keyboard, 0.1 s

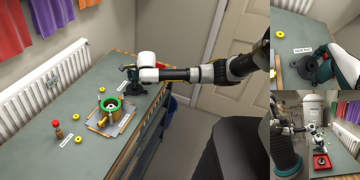R 3 675 796, -1 100 0, -35 0 94, 50, tips 15 14 124, 24 79 125, 6 79 125, -10 40 66, -21 39 59. Base. Camera 756, 1 67 74, 100 -2 0

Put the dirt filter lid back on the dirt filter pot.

> w1
